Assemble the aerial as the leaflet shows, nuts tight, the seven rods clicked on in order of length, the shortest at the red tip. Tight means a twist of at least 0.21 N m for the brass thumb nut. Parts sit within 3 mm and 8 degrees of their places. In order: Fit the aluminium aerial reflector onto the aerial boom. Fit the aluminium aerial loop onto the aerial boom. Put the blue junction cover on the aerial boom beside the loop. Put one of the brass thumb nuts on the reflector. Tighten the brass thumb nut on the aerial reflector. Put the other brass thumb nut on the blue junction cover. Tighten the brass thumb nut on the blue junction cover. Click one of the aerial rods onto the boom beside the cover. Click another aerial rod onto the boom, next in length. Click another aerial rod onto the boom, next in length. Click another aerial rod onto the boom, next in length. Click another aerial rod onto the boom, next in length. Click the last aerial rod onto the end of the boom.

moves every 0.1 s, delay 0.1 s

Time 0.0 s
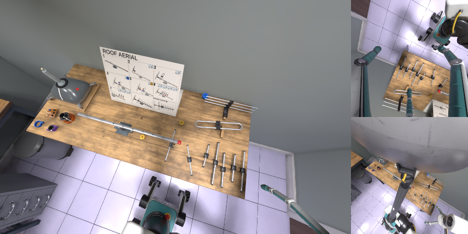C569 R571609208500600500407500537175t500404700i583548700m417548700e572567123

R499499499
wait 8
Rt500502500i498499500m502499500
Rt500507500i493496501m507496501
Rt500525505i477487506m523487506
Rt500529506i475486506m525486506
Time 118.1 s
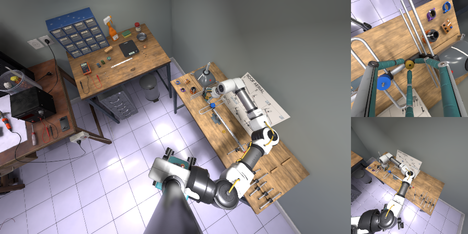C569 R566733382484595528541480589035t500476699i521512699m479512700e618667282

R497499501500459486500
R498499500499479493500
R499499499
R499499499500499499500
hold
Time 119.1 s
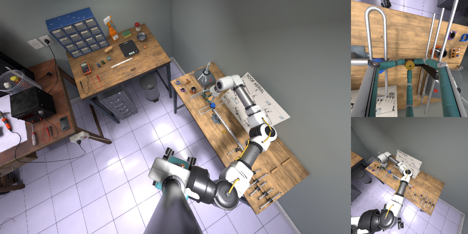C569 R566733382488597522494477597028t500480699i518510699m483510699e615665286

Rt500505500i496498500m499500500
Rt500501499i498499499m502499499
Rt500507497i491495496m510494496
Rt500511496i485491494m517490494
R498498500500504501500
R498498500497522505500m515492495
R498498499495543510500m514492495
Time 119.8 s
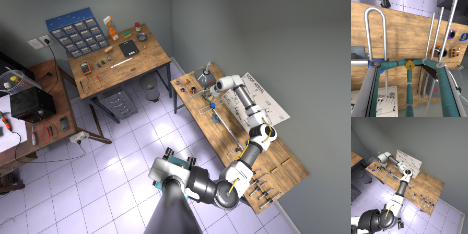C569 R566733382488597522497477597023t500483699i516509699m485509699e615665286

R498498499493558513500i485493495
R498498499493563514500i485494495m513491495
R498498499492564514500
R498498499492564515500
R499498500492565515500t500511497i483494494m512490496
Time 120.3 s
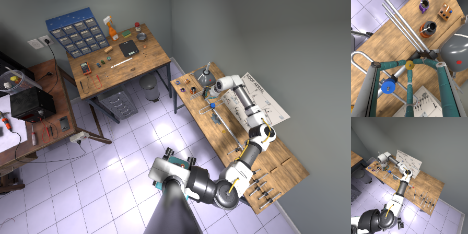C569 R566733382488597522577495564022t500483699i517508699m486510698e614666286

R499498500492565515500
R499499500492565515500i482494494m513489496
R499499499492565514500t500512496i482494494m513489495
R499499499492565514500i481495494m514488495
R499499499492565514500t500513496
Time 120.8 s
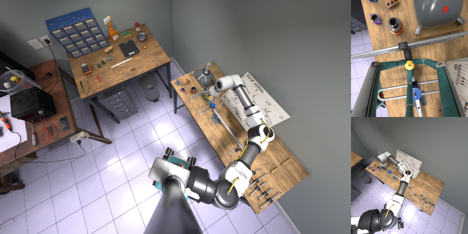C569 R566733382488597522594518470022t500483699i516508699m485509698e614668286

R499499499493564515500
R499499499493564515500t500514495i482493493m515488494
R499499499492565515500t500516494i480492493m518487493
R498500499492565515500i480491493m519487492
R498500499492565515500m520487492
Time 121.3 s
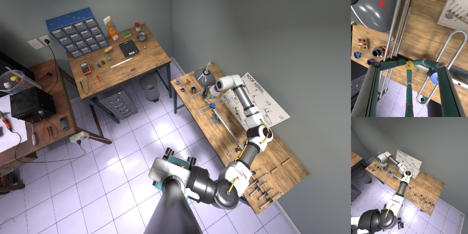C569 R566733382488597522520524405021t500484698i514509698m484508699e613670286

R498501499492564514500t500510497i481489493m521489492
R498502499491564515500
R498502499491564515500
R498503500491565515500
R498503499491565515500
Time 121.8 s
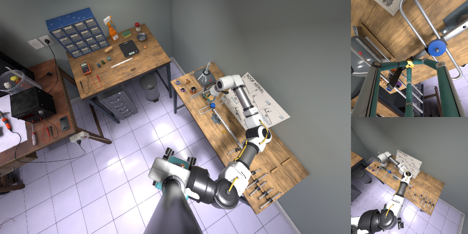C569 R566732383488597522427507432016t500488696i515508699m488506698e613672286

R498504499491565515500
R497504499491564515500
R497504499491564515500
R496505500492561515500
R496505500494542511500
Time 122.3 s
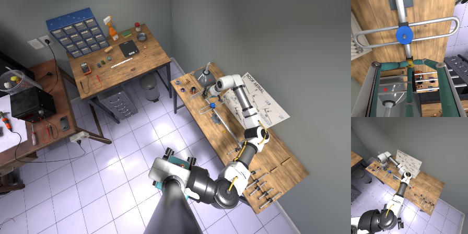C569 R567731383488597522405483525011t500489696i512509698m492505697e612674287

R497506501497521506500m504497498
hold
hold
hold
R496500501
R496495501
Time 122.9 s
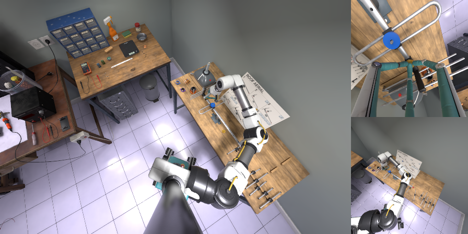C569 R566731383488597522417478551006t500490695i512509698m503499692e611676287

R496490501
R496486501
R497486500
Rt500496503i507503503m484510508
hold
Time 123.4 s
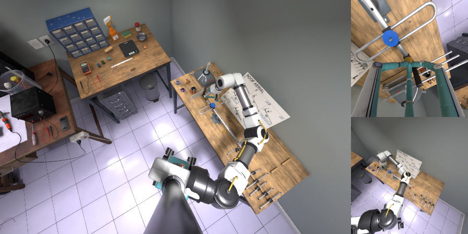C569 R566728382487597522417478550001t500490696i506506697m502498692e612674287

hold
Rm496503501
Rt500498500i503501500m497502500
Rt500492500i507504500m493505500
Rt500492500i507504500m493505500
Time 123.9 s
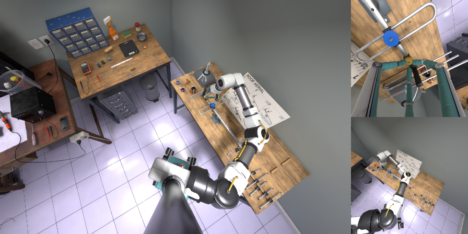C569 R566728382487597522417478550020t500483700i514508699m485508700e612674286

Rm495503500
hold
hold
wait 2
R499498499506482496500
R500498499512464493500
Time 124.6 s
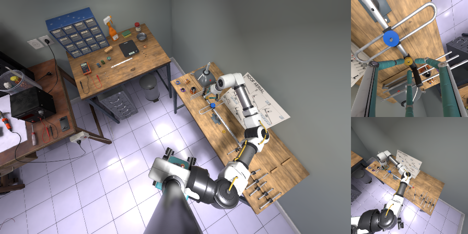C569 R566728382487597522416478549035t500476700i521512699m479512700e612674286

R500498498514451489500
R500499498512447487500
R498499499510446485500
R498499500509446484500
R498499499509446484500
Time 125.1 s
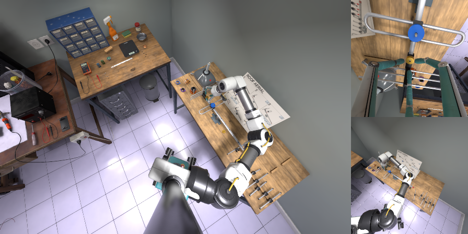C569 R566727382485595529404492475035t500476700i521512699m479512700e616674282

R499499500508446484500
R499499501503445484500
R498498503497445485500
R497499504493445486500
R497499504492448488500
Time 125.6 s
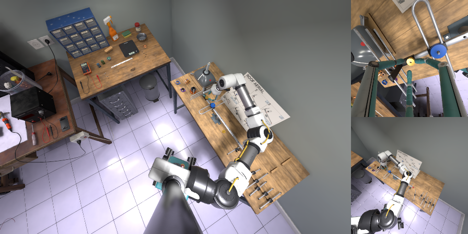C569 R566728382485597520456512411035t500476700i521512699m479512700e614670286

R498499502494464492500
R499498500497482496500
hold
hold
hold
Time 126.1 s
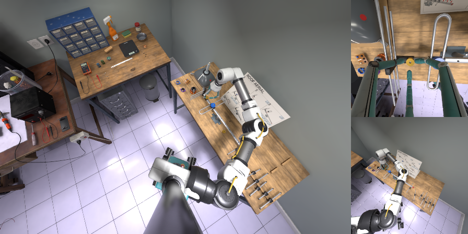C569 R566728382488599508496507400035t500476700i521512699m479512700e606666293

R498504500500500500500
R498510500
R498514499
R499513499
R499508499
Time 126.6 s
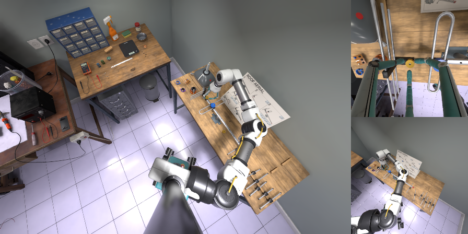C569 R566731382488599508496507400035t500476700i521512699m479512700e606667293

hold
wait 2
Rt500503500i498499500m503499500
Rt500505500i496497500m505497500
Rt500505500
Rt500505500i496498500m505497500
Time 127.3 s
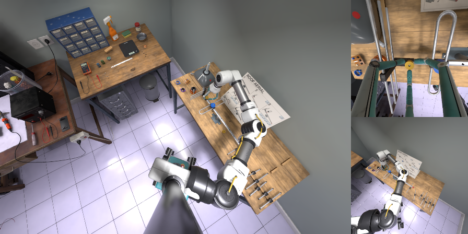C569 R566733382488599508496507400030t500479700i519511699m482511700e606668293

Rt500506500i496498500m505497500
Rt500507498i491495497m509495497
Rt500523490i471483487m529483486
Rt500537482i454474473m546473472
R499499499500501500500t500542479i449471468m551470467
R498498499500507499500
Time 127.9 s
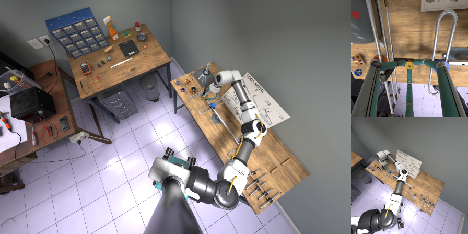C569 R566733382488599508496507400020t500484698i515509699m486508699e606668293

R498498498500513499500t500540480i451471469
R498498498499518499500
R498498498499520500500t500540481i449472469
R499498498500520500500
R499498498500520499500i447476469m545467469
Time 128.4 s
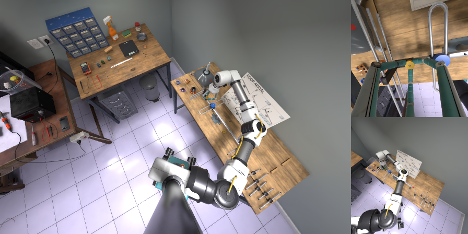C569 R566733382491599509474506404020t500484698i518505699m489511699e606668293

R500498498500521499500i445479469m543465469
R500498498500521499500
R500498498500521500500i444481469m542464470
R500498498500521500500
R499498497501521500500m542463469
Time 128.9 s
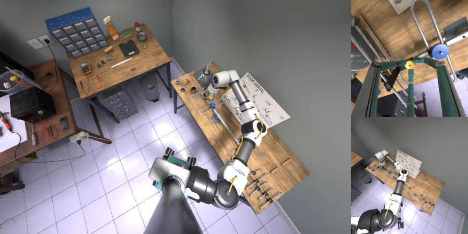C569 R566733382494599511446506416020t500484698i518505699m490511699e607668293

R499498497501521500500
R499498497501520500500i444481468m541462469
R499498498501520500500
R499498497501521500500i443482469m541461469
R499498497501520500500
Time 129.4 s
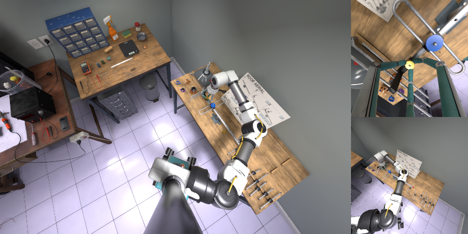C569 R566733382498599513423507436020t500484698i518505699m489511699e607668292

R499498497501514500500t501541480i443483468
R499498498500508500500
Rt501540481i442484468m540459469
hold
Rt501540481i441485468
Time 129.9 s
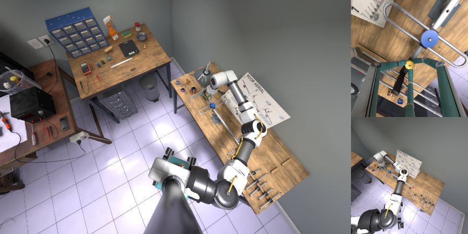C569 R566733382500599514415507449020t500484698i517505699m489510699e607668292

Rt501531487i455482478m536472478
Rt500511496i483496495m511488495
Rt500499500i501500500m500500501
Rt500499500i501501500m499500500
Rt500499500i501501500m499501500
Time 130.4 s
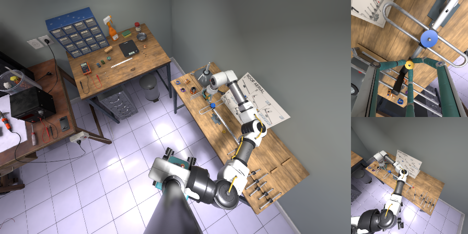C569 R566733382500599514414507449024t500481699i519505699m488511700e607668293

Rt500499500i501502500m499500499
Rt500497500i503502500m498501499
R499499499i502501500m498501499
Rt500499500
Ri500501500m496501500
R499499499500497500500t500499500i499503500m496500501
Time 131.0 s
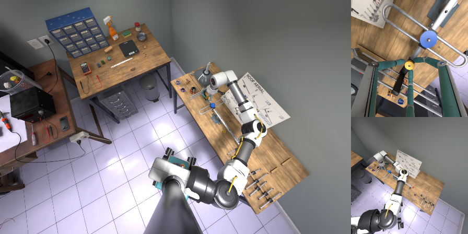C569 R566733382500599514414507449031t500478699i522508699m484513699e607668293

R499499499500483500500m496499501
R500499500499466500500t500498501i500503501
R501499500499454500500i500502500m499499500
R501498501499450500500
R500498500501450500500
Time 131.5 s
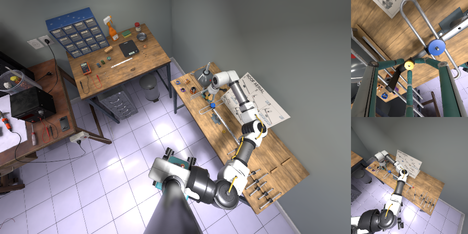C569 R566733382495599512442506419035t500476700i521512699m480512699e607668293

R500498500502453500500
R500499500502467501500
hold
R498499500500495500500
R498499499
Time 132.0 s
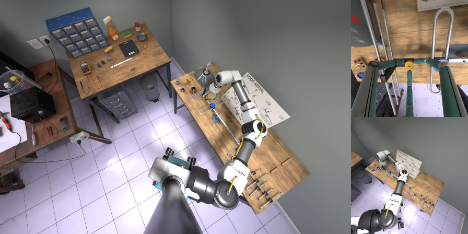C569 R566733382488599509490508401035t500476700i521512699m480512699e607668293

hold
R499499499t500503500i498499500m502498500
Rt500506500i496498500m504497500
hold
Rt500506500i496498500m504498500
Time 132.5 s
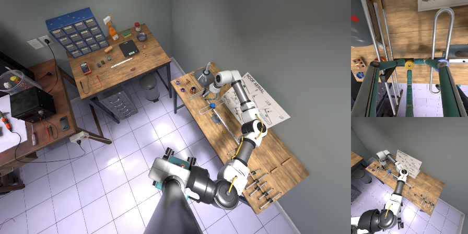C569 R566733382489599509490507401028t500480700i518511699m482510699e606668293

Rt500501499i496498500m504498500
Rt500502499i500499500m501500500
Rt500517494i481489492m520489492
Rt500533487i463478481m538478480
R499499499500501500500t500544479i450471469m551471468
R498498499500506500500
R498498498500512500500t500541480
R498498498500516500500i453470470m551471468
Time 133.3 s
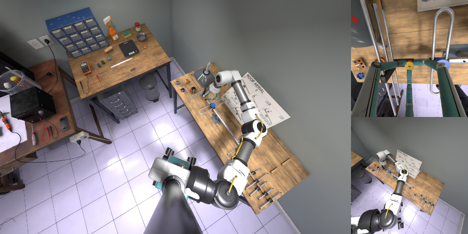C569 R566734382489599509488507401020t500485698i514510698m485508699e606668293

R498498498500518500500m550471468
R498498498500518500500
R499498498500517500500i449474470m546469469
R499498498500512500500i448476470m544467470
R500498498i447478470m543466470
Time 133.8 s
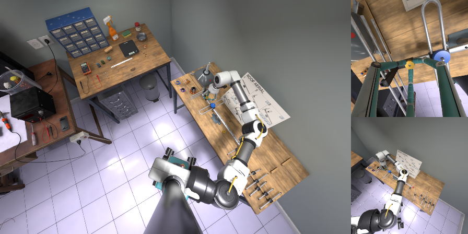C569 R566733382491599511463507407020t500484698i518505698m490511698e607668292

Ri446480470m542465471
hold
Ri445481469m541464470
hold
R500498498501504500500i445482470m541462470
R500498498501507500500
R500498498500507500500i444483470m540461470
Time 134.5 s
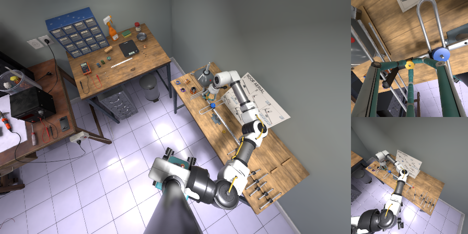C569 R566734382492599512457507410020t500484698i518505698m489511698e607668292

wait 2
Ri443485469m539459469
hold
Rt501541480i442486469m538458469
R499498498501505500500
R499498498501508500500t501541481i442487469m538457469
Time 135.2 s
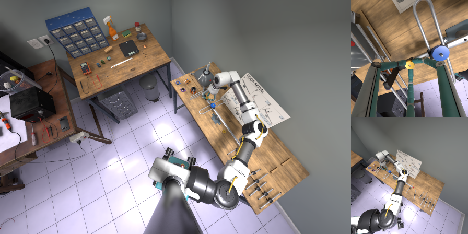C569 R566734382492599512453507412020t500484698i517505698m489511698e608668292

R499498498500508500500
Rt501541481m538456469
Rt501541481i442488469
Rt501541480m538455468
Rt501541480i441489468m538455468
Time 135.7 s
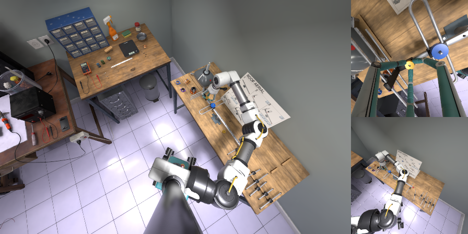C569 R566734382493599512447507416020t500484698i517505698m489510698e608668292

Rt501532487i454485478m535467477
Rt500511496i484496495m511488495
Rt500499500i501500500m500501500
Rt500499500i501501500m499501500
Rt500499500i501502500m498500500
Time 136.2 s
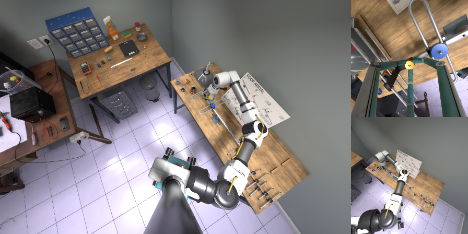C569 R566733382493599512446507416023t500482699i518505698m488511699e608668292

Rt500499500i501502500m498500500
Rt500495500i504504500m494502500
Rt500488500i509508500m487504500
Rt500483501i512510501m484506501
Ri510508501m487505501
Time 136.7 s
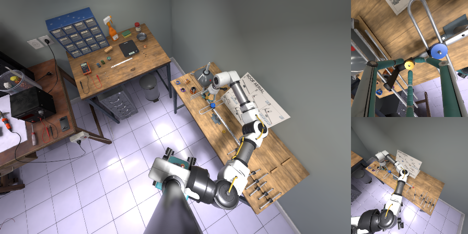C569 R566733382493599512446507416044t500471699i525512699m477515699e608668292

Rm493503500
Ri502502500
R499495499
R499480499m499500500
R500464498500499499500i500501500
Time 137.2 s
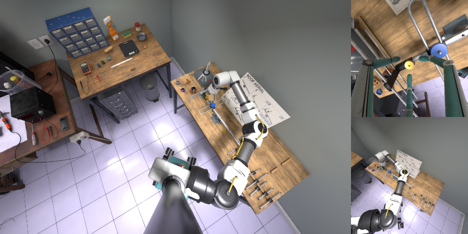C569 R566733382493599512446507416063t500462700i533519699m467519699e608668292

R502455492500494499500
R506459484500487499500
R513474471499477499500
R521491459498468499500
R526505446497459498500
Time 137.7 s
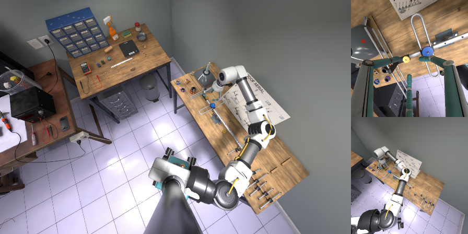C569 R570718375493599511463508408063t500462700i533519699m467519699e612661289

R529512439497452497500
R531515435497449496500
R531516434498448496500
R531517433498448496500
R530517433499448496500
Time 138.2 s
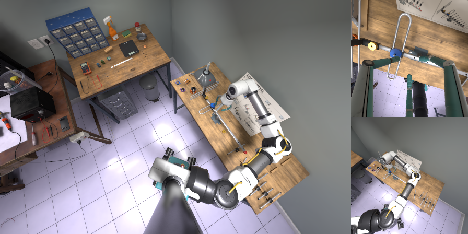C569 R583724348493600503535505407063t500462700i533519699m467519699e627664270

R530516434499448496500
R529517436500450497500
R525519444500456497500
R520523453500465498500
R513528469500476498500
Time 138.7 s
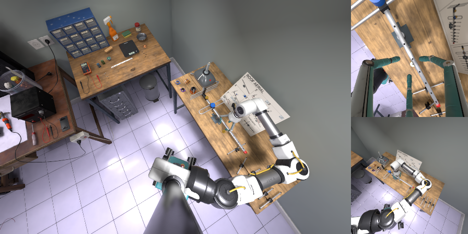C569 R596732320498600500590502456063t500462700i533519699m467519699e638664244

R507530482500486499500
R502525493
R500517498500498500500
R498509499
hold
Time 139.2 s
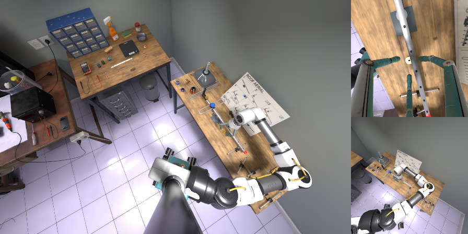C569 R599743314499600500596501472063t500462700i533519699m467519699e640667235

hold
R499499500
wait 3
R499510499
R499521498
R499525498
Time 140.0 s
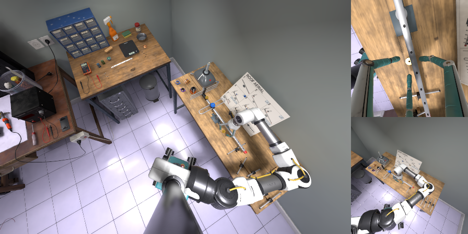C569 R599746314499600500596501472063t500462700i533519699m467519699e640668235

R499520499
R499512499
R498507499
R498503499
hold
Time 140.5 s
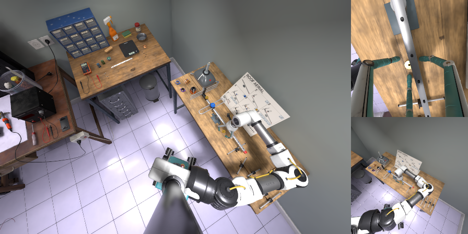C569 R599754314499600500596501472063t500462700i533519699m467519699e639671235

R499500499
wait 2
R499498500t500506500i496497500m504498500
R499497500
Rt500506500i496497500m504498500
Rt500506500i496498500m504498500
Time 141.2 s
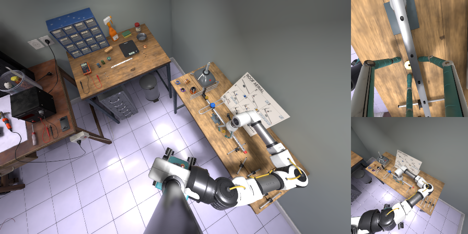C569 R599754314499600500596501472056t500467700i530517700m469517699e639671235

Rt500506500i495498500m504498500
Rt500506500i495498500m504498500
Rt500506500i496497500m504498500
Rt500506500i496497500m504498500
Rt500506500i496497500m504498500
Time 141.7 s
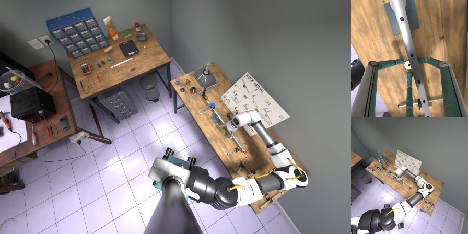C569 R599754314499600500596501472041t500476700i524514700m475515699e639671235

Rt500506500i496498500m504498500
Rt500506499i496498500m504497500
Rt500506499i496498500m504497500
Rt500506500i496498500m504498500
Rt500499500i499500500m504498500
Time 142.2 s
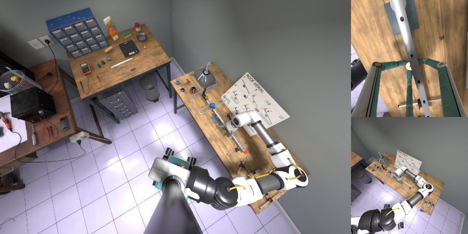C569 R599754314499600500596501472025t500485699i518511700m481511699e639671235

Rt500503498i494496498m505497498
Rt500510496i486491495m513492495
Rt500516494i479488491m519489492
Rt500516494i478488491m520489492
hold
